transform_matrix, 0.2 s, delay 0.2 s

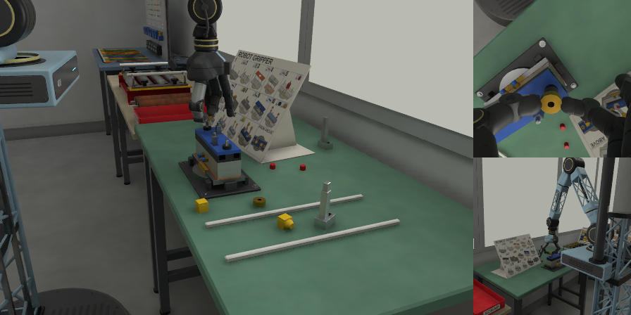R 516 0 136, 0 2 -100, 52 86 2, 23, tips 0 -25 157, 30 94 176, 0 21 160, -30 95 177. Base. Camera 371 -1009 423, 20 91 -36, 98 -21 1
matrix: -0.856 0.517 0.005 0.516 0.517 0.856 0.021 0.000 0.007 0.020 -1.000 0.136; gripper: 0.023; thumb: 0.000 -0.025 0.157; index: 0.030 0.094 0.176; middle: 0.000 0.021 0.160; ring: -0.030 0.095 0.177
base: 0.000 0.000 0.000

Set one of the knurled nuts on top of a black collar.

matrix: -0.856 0.516 0.006 0.517 0.516 0.856 0.025 0.000 0.008 0.024 -1.000 0.128; gripper: 0.008; thumb: 0.000 -0.020 0.155; middle: 0.000 0.011 0.155; ring: -0.030 0.095 0.176
base: 0.000 0.000 0.001
